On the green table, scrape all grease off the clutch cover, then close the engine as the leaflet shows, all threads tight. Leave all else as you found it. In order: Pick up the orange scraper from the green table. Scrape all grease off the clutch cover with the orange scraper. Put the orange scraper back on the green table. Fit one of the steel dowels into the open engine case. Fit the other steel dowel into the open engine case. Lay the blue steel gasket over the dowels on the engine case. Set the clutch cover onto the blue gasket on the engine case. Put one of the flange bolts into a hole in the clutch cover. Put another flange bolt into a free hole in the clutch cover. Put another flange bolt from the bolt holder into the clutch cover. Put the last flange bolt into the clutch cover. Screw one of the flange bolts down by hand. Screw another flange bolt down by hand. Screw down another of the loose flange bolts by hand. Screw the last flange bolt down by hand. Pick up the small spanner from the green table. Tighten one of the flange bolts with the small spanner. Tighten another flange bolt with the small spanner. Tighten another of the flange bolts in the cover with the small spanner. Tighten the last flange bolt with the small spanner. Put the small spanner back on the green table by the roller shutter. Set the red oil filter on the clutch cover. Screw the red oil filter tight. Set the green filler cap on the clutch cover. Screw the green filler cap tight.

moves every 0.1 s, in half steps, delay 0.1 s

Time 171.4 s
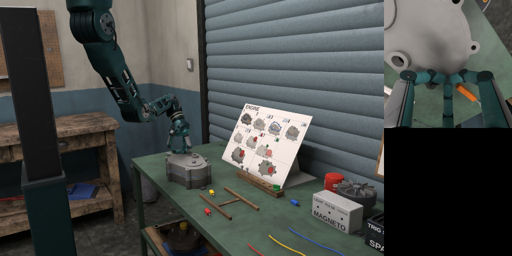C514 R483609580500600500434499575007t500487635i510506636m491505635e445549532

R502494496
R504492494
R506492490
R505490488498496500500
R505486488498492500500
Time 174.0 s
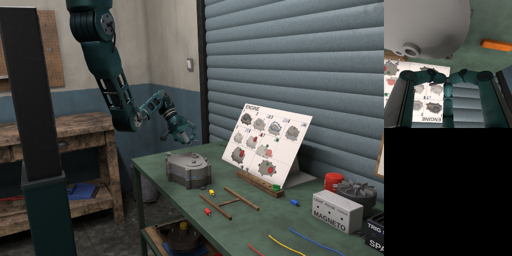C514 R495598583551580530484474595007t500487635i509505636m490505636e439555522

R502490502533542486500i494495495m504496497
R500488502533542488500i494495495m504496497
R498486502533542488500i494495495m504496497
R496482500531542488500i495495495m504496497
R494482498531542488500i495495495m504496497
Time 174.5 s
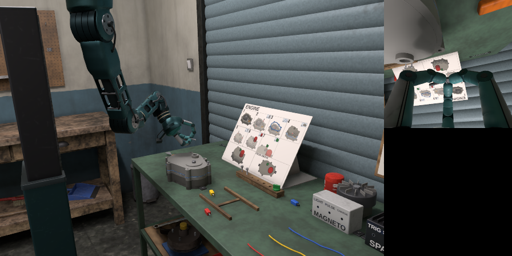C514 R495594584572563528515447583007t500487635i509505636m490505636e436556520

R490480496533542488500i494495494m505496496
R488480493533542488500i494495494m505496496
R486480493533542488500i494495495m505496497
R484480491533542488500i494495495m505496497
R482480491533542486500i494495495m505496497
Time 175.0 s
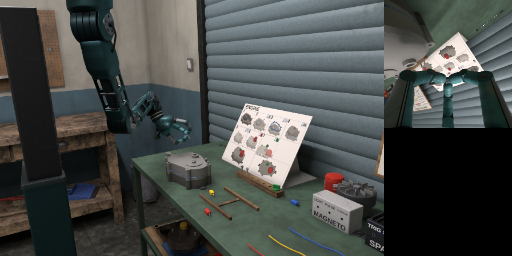C514 R493588582587548513535422553007t500487635i509505636m491505636e434556520

R480484491535540486500t500504497i494494494m505495496
R477486489537538486500i494494494m505495495
R475488487537538486500i494494494m505495495
R473490487537536486500i494494494m505495496
R473492487539534486500i494494495m505496497
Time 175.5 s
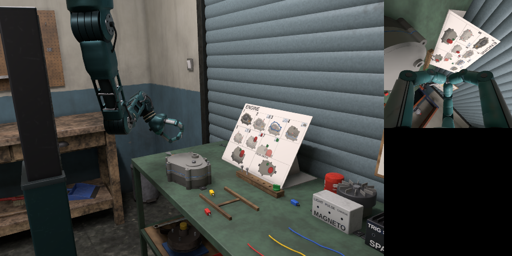C514 R487584579593535493535407510006t500487635i509505635m491505635e431557520

R473494487541534484500i494494495m505496497
R473498485541532484500i494494495m505495497
R471504483541530482500i494494494m505495496
R471510483543528480500t500505497i494494494m505495495
R471516481545524478500i493493493m506494495
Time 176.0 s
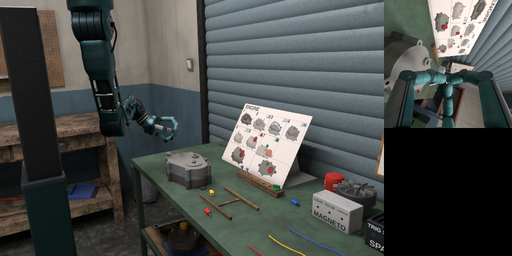C514 R479583575594526477517408465006t500487635i509505636m491505636e428558517

R471522477545520478500t500506497i492493493m507494495
R473528475547514476500i492493493m506494495
R477530475547510474500i492493493m506494495
R483532479545502476500i492493493m506494495
R489532485539498480500i492493493m506494495
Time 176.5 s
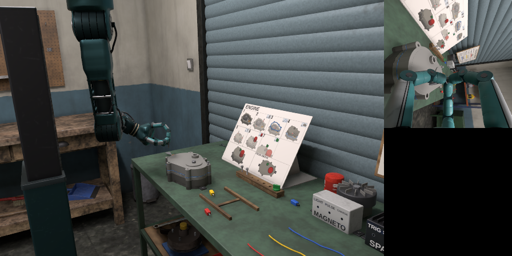C514 R472589569595516472491430429006t500487635i509505636m491505635e425560508

R494532490523498487500i492493493m506494495
R498528496i492493493m506494495
R500516500502500500500t500506496i492493493m506494495
Ri492492493m506494495
Ri492492493m506494495
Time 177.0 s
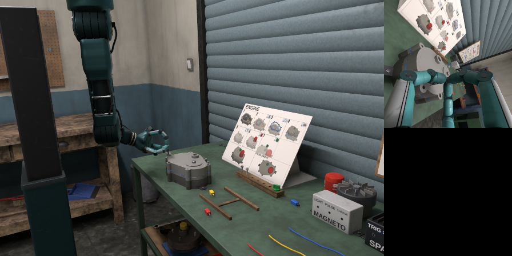C514 R471596567596512475486442419006t500487635i509505636m491505635e424561505

Ri492492492m506494495
Ri492492492m506494495
Ri492492492m506494495
Ri492492492m506494495
Ri492492492m506494495
R500502500i492492492m506494495
R498506498i492492492m506494495
R494510500i492492492m506494495
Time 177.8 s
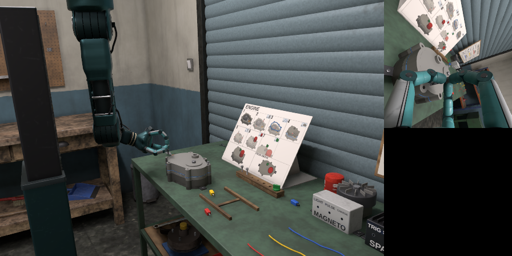C514 R471596567596512475487442420006t500487635i509505636m491505635e424561505

R496510500i492492492m506494495
R498508500i492492492m506494495
R500506500i493492492m506494495
R500504500i493492492m506494495
R500502500i493492493m506494496
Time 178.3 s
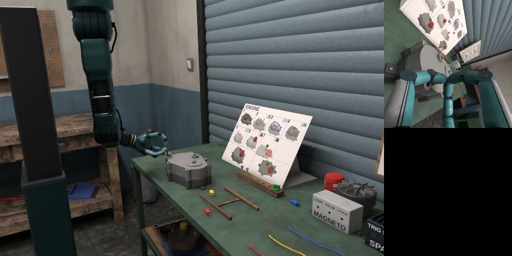C514 R470598567596512475486442420006t500487635i509505636m491505635e424561506

Ri493492493m506494496
Ri493492493m506494496
Ri493492493m506494495
Ri493492493m506494495
Ri493492493m506494495
Ri493492493m506494495
Ri493492493m506494495
R500502500i493492493m506494495
R500504500i493492493m506494495
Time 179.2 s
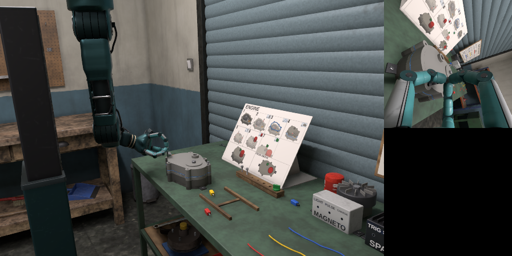C514 R470598567596512475487442419006t500487635i509505636m491505635e424561506

Ri493492493m506494495
R500504500i493492493m506494495
R500504500i493492493m506494495
R500506500i493492493m506494495
R500506500i493492493m506494495
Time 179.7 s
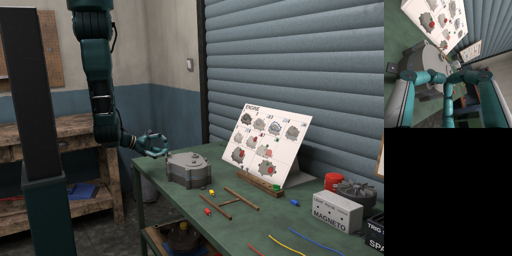C514 R470599567596512475487442420006t500487635i509505636m491505635e424560506

R500508500i493492493m506494495
R500508500i493492493m506494495
R500510500i493492493m506494495
R500510500i493492493m506494495
R500508500i493492493m506494495
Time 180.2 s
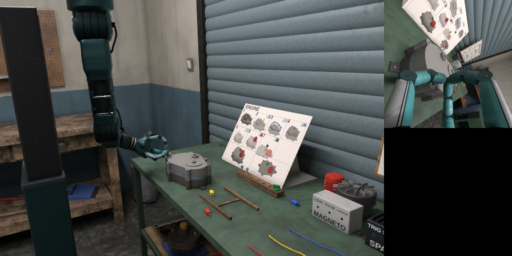C514 R470602567596512475486442420006t500487635i509505636m491505635e424560507

Ri493492493m506494495
R500500500i493492493m506494495
Ri493492493m506494495
Rt500505497i494494495m504495497
Rt500502499i498498498m502498499
Rt500499500i501500500m499500500
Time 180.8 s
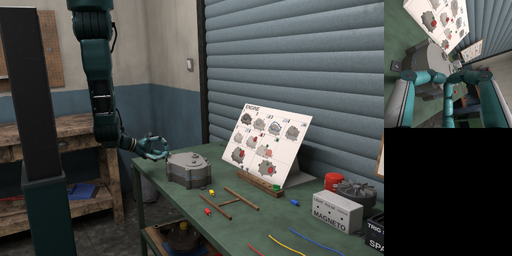C514 R470603567596512475487442419006t500487635i509505636m491505635e424560507

Rt500498500
Ri501501499m499501499
Rt500498499i502501499m498501499
Rt500494501i506504500m494504500
Rt500494501m494504501
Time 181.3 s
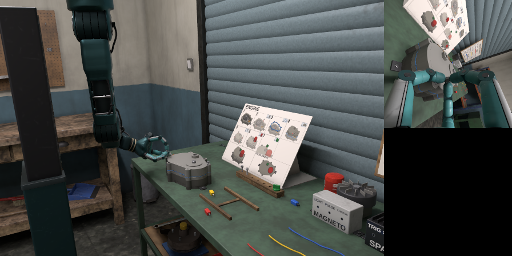C514 R470603567596512475487442419011t500485635i511507636m489506635e424560507

Ri505503501
Rt500499501
hold
R500498500t500501500
hold
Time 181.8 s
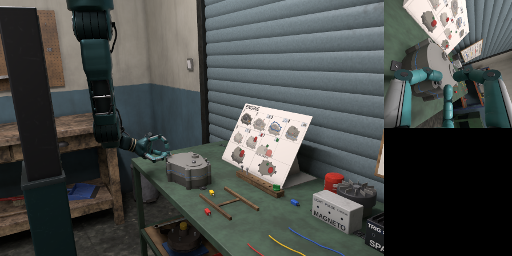C514 R470602567596512475487442419024t500479637i517510636m483510636e424560507

R500496500
R500496500
R500496500
hold
hold
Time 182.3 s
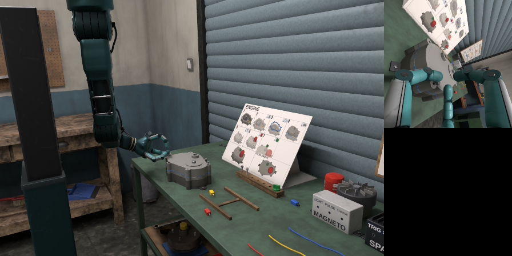C514 R470602567596512475487442419023t500480636i517510636m483510636e424560507

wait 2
R494488502
R486476503
R482462503
R480450505
R484446505
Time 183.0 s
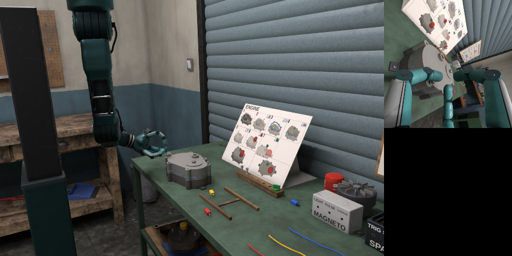C514 R468597568596512475487442419023t500480636i518510636m483510636e424560506

R490452502
R498470500
hold
hold
R500500500
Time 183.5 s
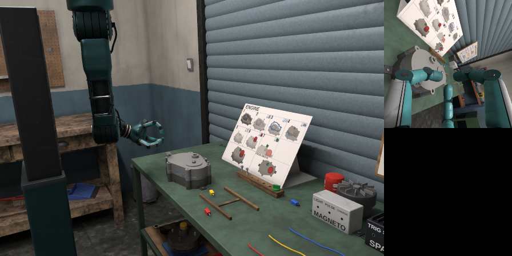C514 R465587568596513475487442419023t500480636i518510636m483510636e423561505

Rt500499500
Rt500492507i506504507m493504507
Rt500476515i523513516m476514516
Rt500455517i540523517m460523517
Rt500448509i546527509m454527509
Rt500465502i532518501m469518501
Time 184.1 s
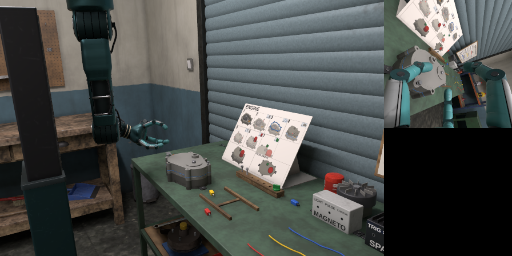C514 R465587568596512475487442419091t500446654i546527654m453527654e423561505

Rt500479497i519511497m481511497
hold
Rm496502499
Rt500498500
Rt500499500
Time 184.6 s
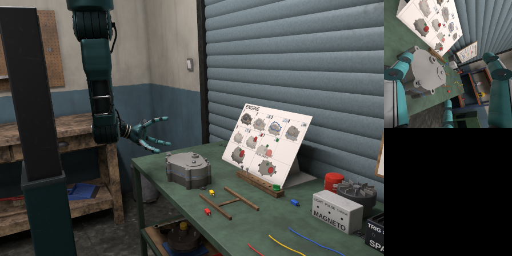C514 R465587568596512475487442419148t500416652i573542653m427542652e423561505

R502500500500502500500t500507500i498499500m502499500
R512496505498506506500t500513500i493496500m507496500
R531492513499510514500t500512500i490494500m510494500
R557494521499516524500t500509500i490494500m510494500
R583500528500520532500t500506500i491495500m509495500
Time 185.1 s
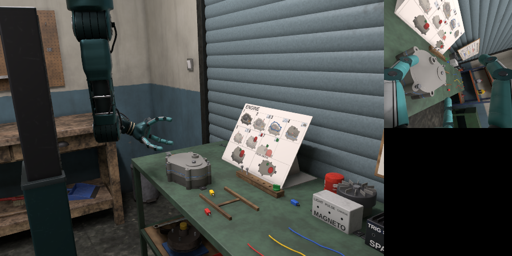C514 R472586571592521468486440421127t500429653i563536653m437536653e425560510

R599500527504522536500t500505500i491495500m510494500
R607500523510520536500t500504500i491495500m510494500
R609498517514518535500t500505500i491495500m510494500
R611498509516516535500t500507500i491495500m510494500
R610498501518516535500t500508500i490494500m510494500
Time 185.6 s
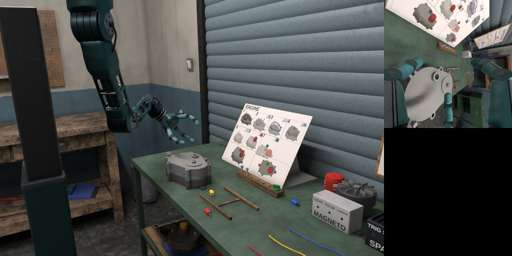C514 R497587575575549456490442419104t500436653i551530653m450529653e434556522

R610500493520516537500t500508500i490494500m510494500
R609502481522514537500t500508500i490494500m510494500
R609504471524512539500t500508500i490494500m510494500
R604506459526512539500t500508500i489494500m511494500
R600506447528512539500t500511500i489494500m511494500
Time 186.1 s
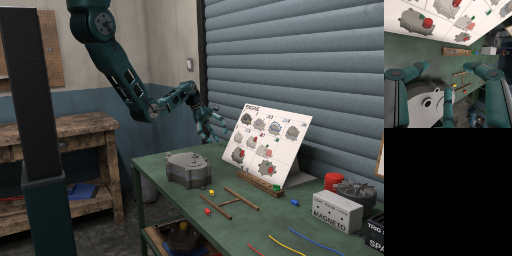C514 R526589571546579460496457410072t500449653i536521653m465520653e455548528

R591504435530510539500t500512500i489494500m511494500
R585502428534510538500t500512500i489493500m511494500
R572502424536510536500t500513500i489493500m510494500
R561502427538508532500t500513500i494497500m505497500
R541506444533506524500t500513499i495497499m504498499
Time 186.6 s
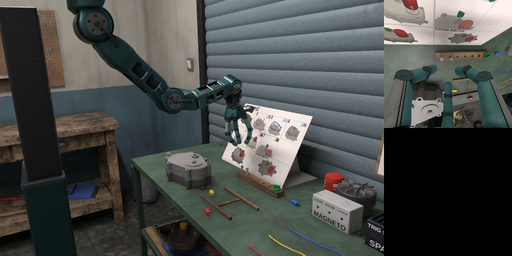C514 R547591553512598484497484401036t500467653i520512653m481511653e479539518

R522508463527504519500t500502499i496498499m503498499
R509506484514502509500t500504498i491495496m509495496
R502500496506502502500t500504500i499499500m501500500
R498500502t500503501
Rt500503501
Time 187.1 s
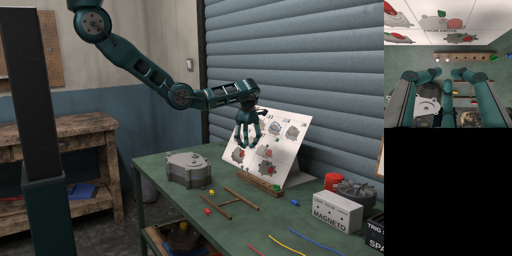C514 R552592546501600501495501400020t500478652i514508651m486508651e487534509

R500502502t500501500i499499500m501499500
R500510500t500502500i501501500m499501500e502508502
R500526500t500502500e502524502
R500542500e502536500
R500548500e502538500
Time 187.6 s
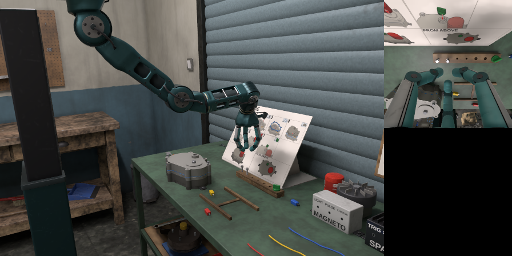C514 R552596546501600501495501400022t500480652i516509652m484509652e487537510

R500544500e502536500
R500538500e502536500
R500534500e502538502
R500528500e500540500
R500516500e500532500
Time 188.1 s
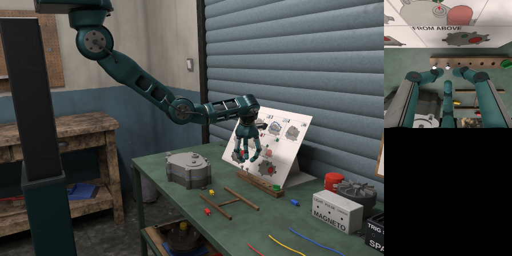C514 R552607546501600500495501400022t500481652i517510652m483510652e487547510

hold
hold
hold
hold
hold
hold
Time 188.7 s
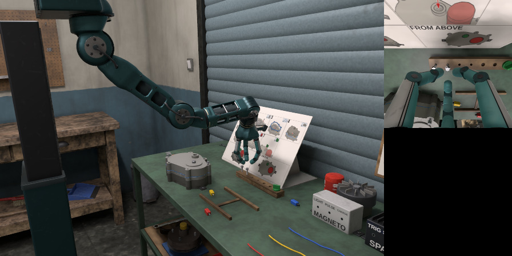C514 R552608546501600500495501400022t500481652i517510652m483510652e487551509

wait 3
R498510500500500502500
R498522502
R500530502498500500500
R500534502498498500500
R500532502
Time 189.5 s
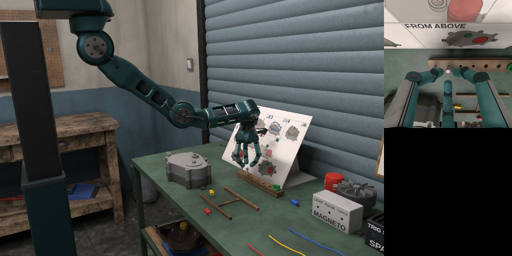C514 R551613547500600500495500400022t500481652i517510652m483510652e488549510

R500528502
R500520500
R500512498
hold
R500502500
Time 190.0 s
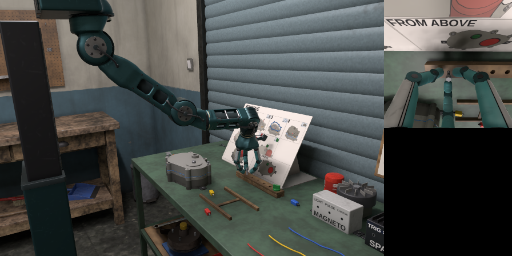C514 R551619547500600500496500400022t500481652i517510652m483510652e489548510

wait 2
Rt500503500i498499500m502499500
Rt500505500i496498500m504498500
Rt500505500
Rt500505500i496498500m504498500
Rt500505500i496498500m504498500
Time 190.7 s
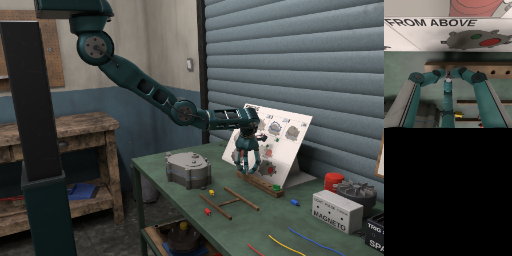C514 R551619547500600500496500400013t500486652i513508652m487508652e489548510

Rt500505500i496498500m504498500
Rt500505500i496498500m504498500
Rt500505500i496497500m504498500
Rt500505500i495497500m504497500
Rt500502499i497498498m503498498
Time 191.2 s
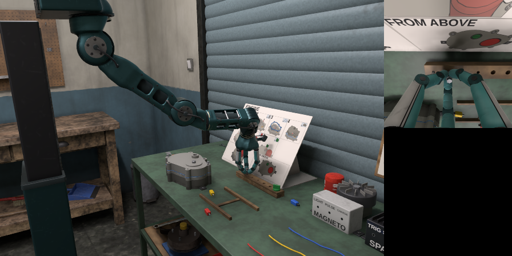C514 R551619547500600500496500400003t500493653i509505654m490506653e489548510

Rt500505496i493496495m507496495
Rt500506496i491495494m509495494
hold
hold
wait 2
R500496500
